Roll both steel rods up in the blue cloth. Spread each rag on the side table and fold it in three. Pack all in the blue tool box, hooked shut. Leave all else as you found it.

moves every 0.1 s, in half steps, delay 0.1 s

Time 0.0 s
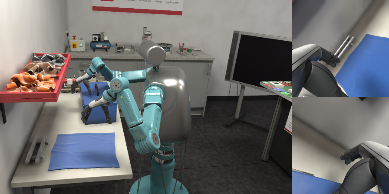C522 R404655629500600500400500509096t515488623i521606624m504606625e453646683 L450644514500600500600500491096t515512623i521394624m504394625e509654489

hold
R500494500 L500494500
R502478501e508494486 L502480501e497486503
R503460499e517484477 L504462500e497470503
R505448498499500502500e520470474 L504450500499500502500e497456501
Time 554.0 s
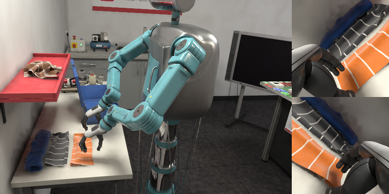C522 R434679558496600500402496481046t515516624i521577626m504577625e461598629 L444679508497600500598503519046t515484624i521423625m504423625e506606454

hold
R496504498 L498504499
R495510498 L494512499
R493518495499500502500 L492520499499500502500e493502510
R490526493 L492524499498500504500
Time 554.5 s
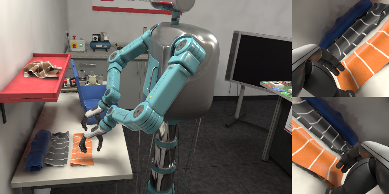C522 R433680558496600500402496481046t515516624i521577626m504577625e461599628 L444680508497600500598503519046t515484624i521423625m504423625e506607454

R492532494499500502500 L492528499498500504500
R493532497499500502500 L494532499
R495528498 L496530500499500502500
R496524498499500502500 L498524499499500502500
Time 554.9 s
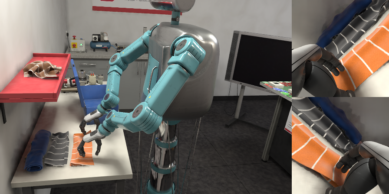C522 R432686557495600499402495481046t515516624i521577626m504577625e462602625 L442686508495600499598505519046t515484624i521423625m504423625e506608457

R499518497 L500518500
R499512497 L500512500
hold
hold
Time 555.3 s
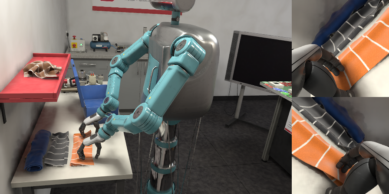C522 R431690556494600499402494481046t515516624i521577626m504577625e464604623 L442690508494600498598506519046t515484624i521423625m504423625e506610460

hold
hold
R500504500e496498498 L500502500
R500506500e497498497 L500506500
Re499500497 L500506500
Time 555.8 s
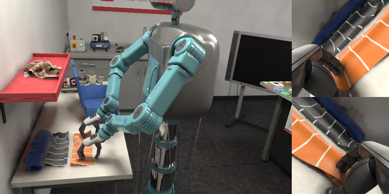C522 R431691556494600499402494481046t515516624i521577626m504577625e464604623 L442691508494600498598506519046t515484624i521423625m504423625e506610460

R498502499 L500504500
R500502500
hold
hold
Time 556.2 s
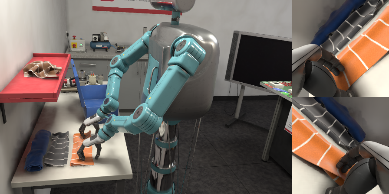C522 R431691556494600499402494481046t515516624i521577626m504577625e464604622 L441692508494600499598506519046t515483624i521423625m504423625e506610460

hold
R498502499t500506500i500494500m500495500 L498502499t500495500i500505500m500505500
R494502499 L495502498
R492500499i500494500 L492502499m500505500
R490500498t500505500i500493500m500495500 L490502498t500496500i500504500m500505500
R490500498t500505500i500493500m500495500 L490502498t500496500i500504500m500505500
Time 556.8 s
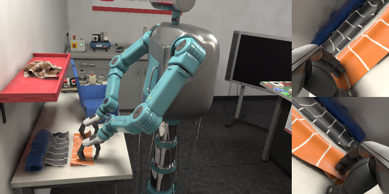C522 R430691556494600499402494481036t515521625i521571626m504573625e463604622 L441692508494600498598506519038t515480624i521427625m504427625e506610460

R490500498i500493500 L490500498i500504500m500505500
R490500498t500505500i500493500m500495500 L490502498t500496500i500504500m500505500
R492500499t500505499i500493499m500495500 L490502498t500496500i500504500m500505500
R492500499t500505499i500493499 L490502498t500496500i500504500m500505500
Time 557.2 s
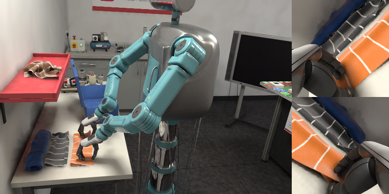C522 R428691556494600499402494481023t515526625i521562626m504566625e463603621 L439692507494600499598506519029t515477624i521433625m504434625e505610461

R492502499t500505500i500494500m500495500 L490502498t500495500i500504500m500505500
R492502499i500495500m500495500 L493502497499500502500t500495500i500504500m500505500
R496504498t500503500i500495500m500495500 L496502498t500495500i500504500m500505500
Rt500505500i500494500m500495500 Lt500495500i500504500m500505500
